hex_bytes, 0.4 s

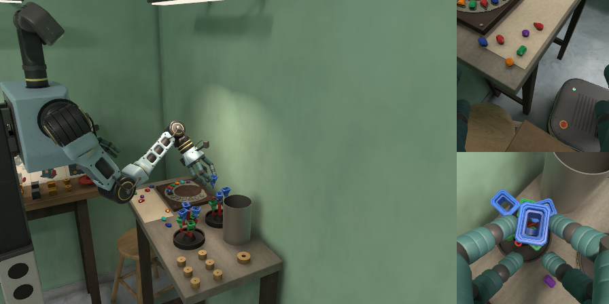R -63 560 1181, 59 77 -24, -33 -4 -94, 23, tips 19 -19 131, 19 20 131, -19 15 130, -19 -17 130. L -549 585 1447, 68 59 -44, -51 -5 -86, 112, tips 19 66 131, 19 -66 131, -19 -66 131, -19 66 131. Base. Camera 741, 1 36 93, 100 -2 0

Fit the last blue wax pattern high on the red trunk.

73E7808E47DA7FB847EEC800800800800800800800800800800800800804803803800800800000800800800800800800800800800800800800800800800
